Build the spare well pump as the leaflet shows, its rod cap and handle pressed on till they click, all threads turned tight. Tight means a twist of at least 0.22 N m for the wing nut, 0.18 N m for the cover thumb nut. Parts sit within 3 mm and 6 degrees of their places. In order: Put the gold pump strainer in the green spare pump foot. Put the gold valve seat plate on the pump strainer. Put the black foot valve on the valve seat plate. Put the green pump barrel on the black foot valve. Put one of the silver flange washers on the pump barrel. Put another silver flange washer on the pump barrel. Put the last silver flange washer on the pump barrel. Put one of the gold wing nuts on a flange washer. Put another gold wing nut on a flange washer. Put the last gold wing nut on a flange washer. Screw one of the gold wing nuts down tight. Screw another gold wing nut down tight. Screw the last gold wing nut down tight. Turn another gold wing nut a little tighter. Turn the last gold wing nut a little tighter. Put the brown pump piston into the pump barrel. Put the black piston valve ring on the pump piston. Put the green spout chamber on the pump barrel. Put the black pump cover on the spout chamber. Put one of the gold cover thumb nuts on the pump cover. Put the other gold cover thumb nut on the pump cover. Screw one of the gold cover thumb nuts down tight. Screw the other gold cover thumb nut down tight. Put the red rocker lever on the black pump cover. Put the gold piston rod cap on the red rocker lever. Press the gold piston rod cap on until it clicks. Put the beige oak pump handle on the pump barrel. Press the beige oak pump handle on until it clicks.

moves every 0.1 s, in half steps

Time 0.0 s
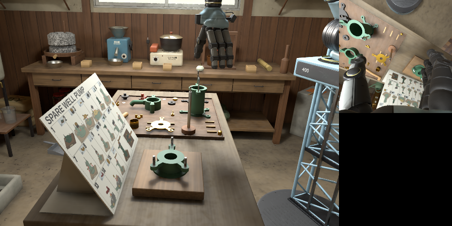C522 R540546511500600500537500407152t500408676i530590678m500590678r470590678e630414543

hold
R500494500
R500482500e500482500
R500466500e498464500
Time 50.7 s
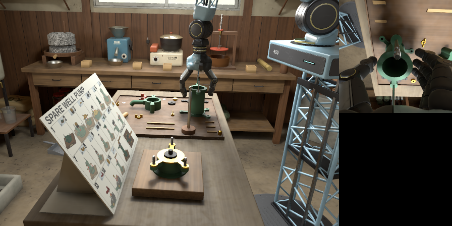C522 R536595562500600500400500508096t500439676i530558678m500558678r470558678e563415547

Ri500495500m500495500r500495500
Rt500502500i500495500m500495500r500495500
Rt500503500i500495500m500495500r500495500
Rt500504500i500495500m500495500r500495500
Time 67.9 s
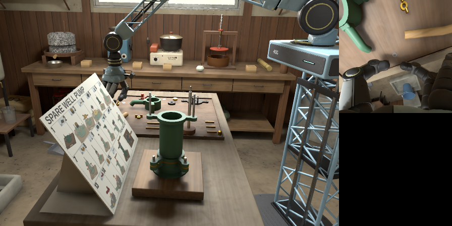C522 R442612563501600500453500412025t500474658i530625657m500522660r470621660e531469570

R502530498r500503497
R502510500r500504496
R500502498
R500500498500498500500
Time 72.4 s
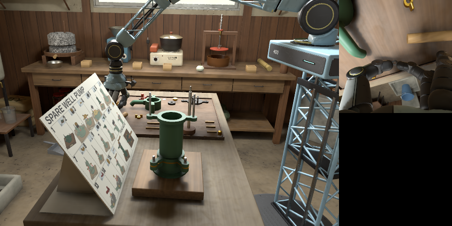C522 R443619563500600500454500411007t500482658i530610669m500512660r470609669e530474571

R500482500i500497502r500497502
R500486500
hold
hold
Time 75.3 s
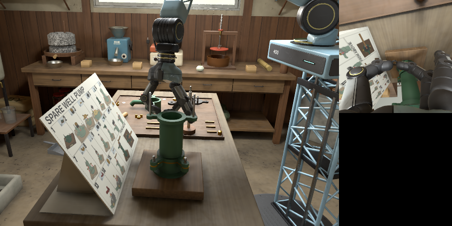C522 R499590472495598480597501478007t500482658i530606671m500512660r470605672e542439555

R547528407496472500500
R531532425498482500500
R516530446
R505520470
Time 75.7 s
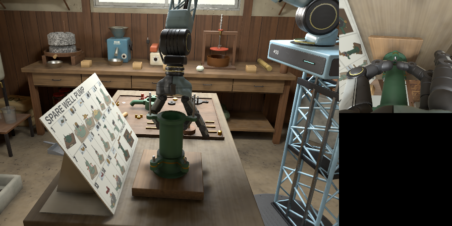C522 R506596455498598478600500492007t500482658i530606671m500512660r470605672e537445543

R501510490
R500502498
hold
hold
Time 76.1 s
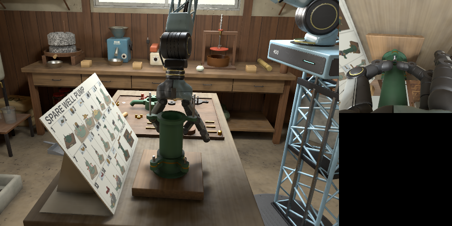C522 R506598453498598478600500491007t500482658i530606671m500512660r470605672e536446542

hold
hold
R502504502
R502508502
R500508500
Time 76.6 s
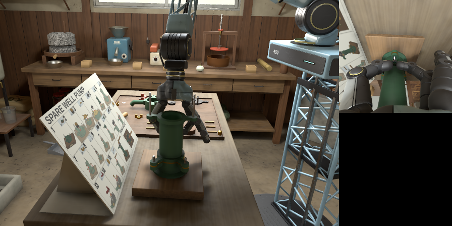C522 R506599454498597478600500491007t500482658i530606671m500512660r470605672e536446541

R500506498
R500506498
R500506498
R500506500
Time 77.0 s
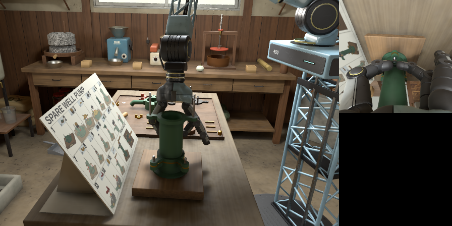C522 R506600453498597478600500491007t500482658i530606671m500512660r470605672e535447541

R500508500
R500510500
R500508500
R500508500
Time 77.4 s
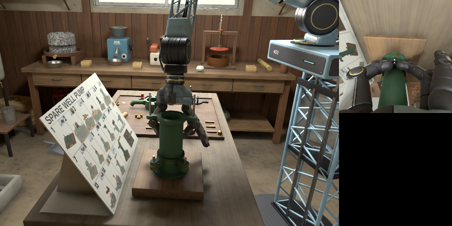C522 R506602453498598478600500491007t500482658i530606671m500512660r470605672e535448540

R500506500
R500504500
hold
hold
Rm500497499
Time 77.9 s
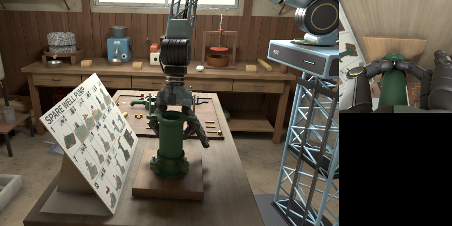C522 R506603453498597478600500491007t500482658i530606671m500512660r470605672e534449539

Rt500501500m500499500
Rt500499500m500501500
hold
Rt500498500m500502500
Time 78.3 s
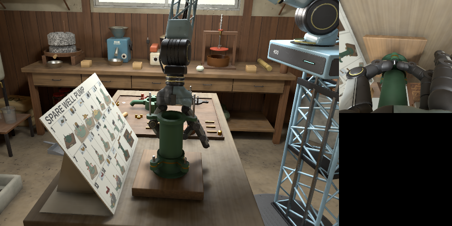C522 R506603453498597478600500491008t500481658i530606671m500513660r470605672e534449539

Rt500498500
Rt500496500i500501499m500504500r500501499
Rt500496500i500509493m500506500r500510493
Rt500498500i500512491r500513491
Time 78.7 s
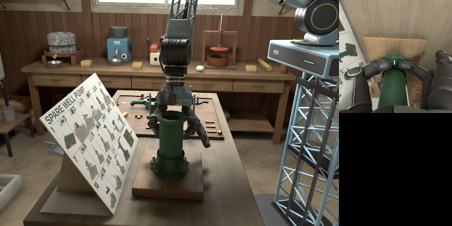C522 R506603453498597478600500491017t500477658i530611668m500518660r470611668e534449539

Ri500514490r500514490
Ri500510492m500502500r500510492
Ri500506495r500506494
Ri500503497r500504496
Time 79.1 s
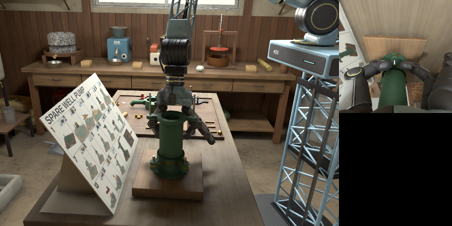C522 R506603453498597478600500491020t500477658i530623658m500520660r470622659e534449539

Ri500502498
hold
hold
R495484524500502500500t500497500m500503500
R490470553500504500500
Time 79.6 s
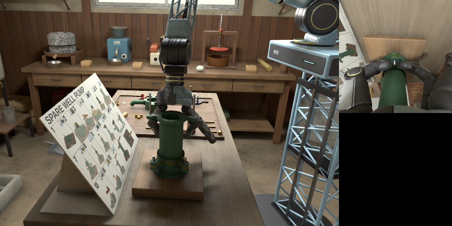C522 R506602454498597478600500491020t500477658i530624657m500521660r470624657e535448541

R478472582502512500500
R464484599502520500500
R454494605504524498500
R451498611504528498500e517496566
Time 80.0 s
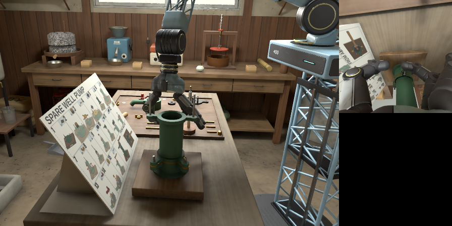C522 R499597475495598480598500478026t500474658i530624657m500523660r470624657e540443554

R449502613504532498500e515498558
R449504613506534497500
R447504613506536497500
R447504613506536499500
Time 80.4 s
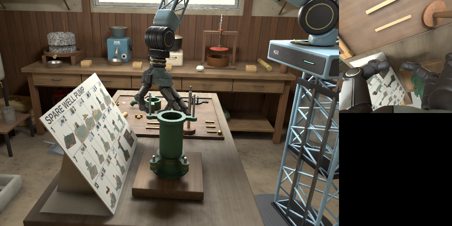C522 R488598500493599485589499454026t500474658i530624657m500524660r470624657e543443566

R447506613506538499500
R449506611506540497500
R449504613507540495500
R447504613506540497500
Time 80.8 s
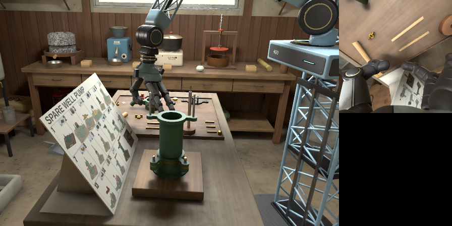C522 R476599525492599491571499430026t500474658i530624657m500524660r470624657e545444574

R447506613504540496500
R447504609505538494500
R449504613505538494500e498528534
R447504613504538496500e496532534
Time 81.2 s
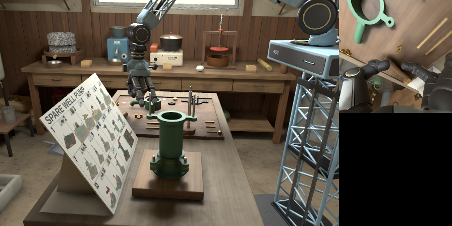C522 R466600547494600496551499414026t500474658i530624657m500524660r470624657e545450581

R449506613504536496500e494538532
R447506611504534496500
R447508613502532496500
R447512611502530496500
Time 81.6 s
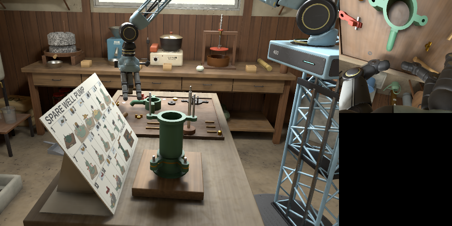C522 R454601575498600499523499403026t500474658i530624657m500524660r470624657e543459589

R452528603502528496500
R459542590502522498500
R473552559502514498500
R486552531502508500500
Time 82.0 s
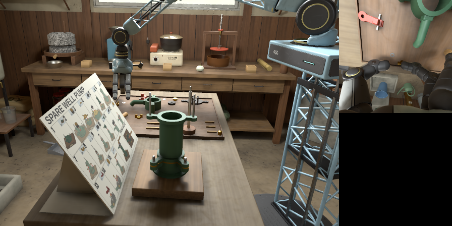C522 R445609594501600499506499400026t500474658i530624657m500524660r470624657e539474593

R495536509
R498514502
R500504500
hold
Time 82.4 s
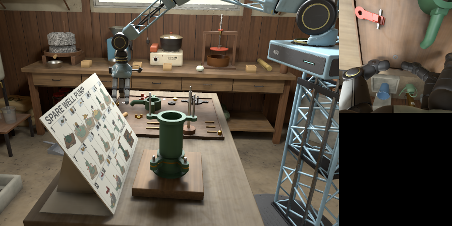C522 R444614596500600500504500400026t500474658i530624657m500524660r470624657e538478593

hold
hold
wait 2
R500500498
hold
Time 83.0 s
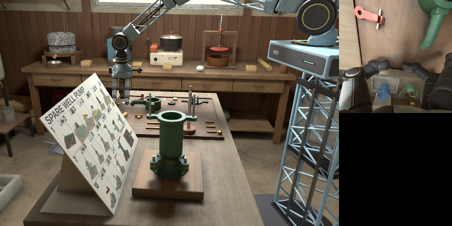C522 R444614595500600500505500400026t500474658i530624657m500524660r470624657e538478593

hold
hold
R500516498
R500530496
R502534496
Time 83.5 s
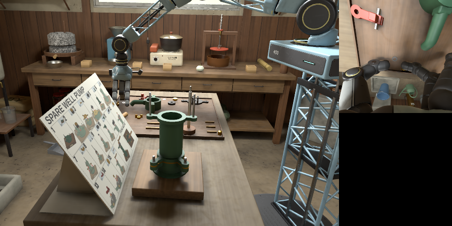C522 R444617595500600500505500400026t500474658i530624657m500524660r470624657e537481592

R500526498
R502520500
R500516500
R500508500
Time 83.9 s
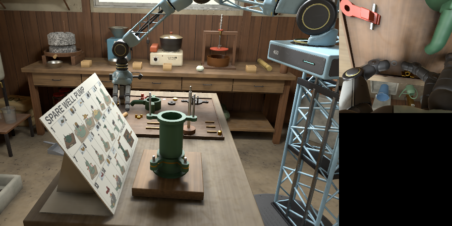C522 R444623595500600500505500400026t500474658i530624657m500523660r470624657e536484592

hold
hold
Rt500505500m500497500
Rt500506500m500495500
hold
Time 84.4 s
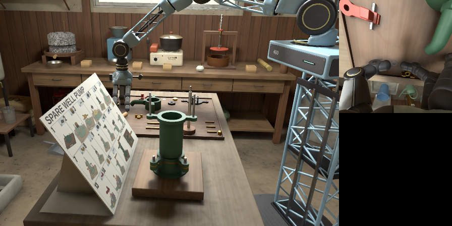C522 R444623595500600500505500400022t500476658i530624657m500522660r470624657e536484592

Rt500504500m500496500
Rm500496500
R500502500t500502500m500496500
Rt500503500m500496500
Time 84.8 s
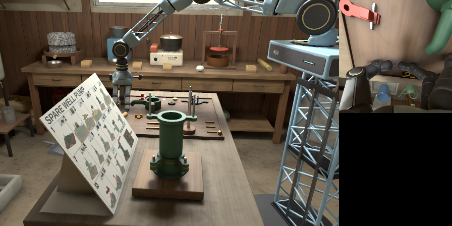C522 R444623595500600500505500400012t500481657i530624657m500516659r470624657e536484592

Rt500503501m500496501
Rt500504501m500496501
Rt500501500m500499500
Ri500499501m500498498r500499501
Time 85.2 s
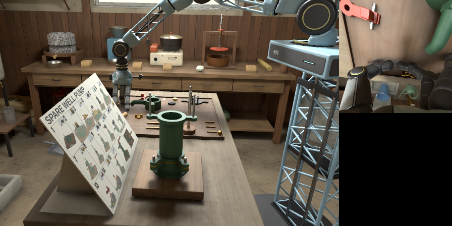C522 R444622595500600500505500400007t500483658i530624657m500514661r470624657e536484592

Rt500502498i500494505m500495497r500494505
R502500500i500493506r500493506
R500494500i500492506r500492506
R500488500i500492506r500492506
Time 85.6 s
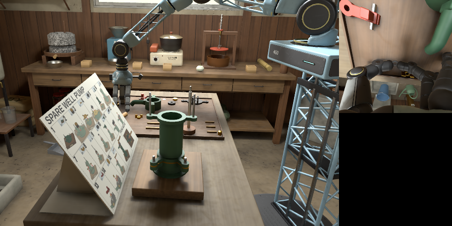C522 R444622595500600500505500400007t500483658i530618662m500513660r470618662e536484592

R500482500i500492506r500492506
R500480500i500492505r500492505
R500482500i500492505r500492505
R500482500i500492505r500492505
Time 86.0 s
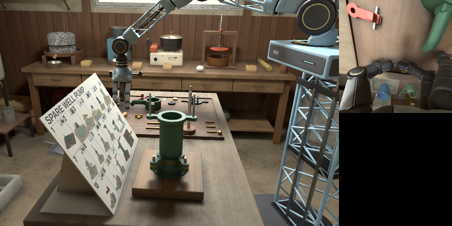C522 R444618595500600500505500400007t500483658i530608669m500513660r470608669e537481592

R500482500i500493504r500493504
R500484500
hold
Ri500498501r500498501
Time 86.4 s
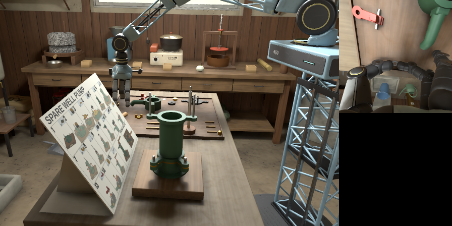C522 R444615595500600500505500400007t500483658i530602673m500513660r470602673e538479592

hold
hold
R500470498500502500500e509480505
R500436498500506500500
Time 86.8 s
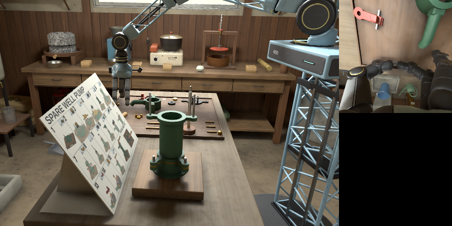C522 R444611594500600500503500400007t500483658i530600673m500513660r470600673e538477592

R502404500500508502500
R504390498500510502500
R506382485500512502500
R514382465500514500500
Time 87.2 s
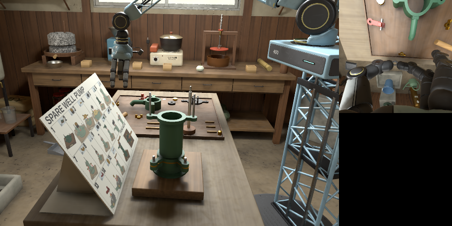C522 R445591593498600500496500400007t500483658i530600673m500513660r470600673e544460591

R525394440500514500500
R533414419500514502500e534414464
R540440402500516502500e529422457
R545458390500516500500
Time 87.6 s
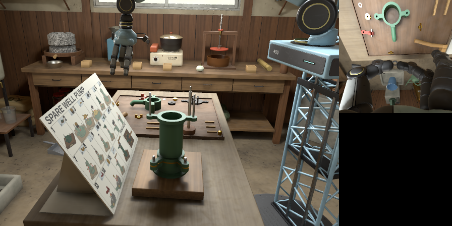C522 R453571574496600501483500401007t500483658i530600673m500513660r470600673e552441583

R548470385500516500500
R550476383500518502500
R550476385500518502500
R550476385500518502500
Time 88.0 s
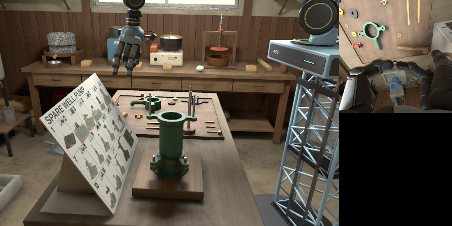C522 R462566552494600502472500404007t500483658i530600673m500513660r470600673e556427568

R548476385500518502500
R548476385500520502500
R550476385502520502500
R550478383502520502500e524468428
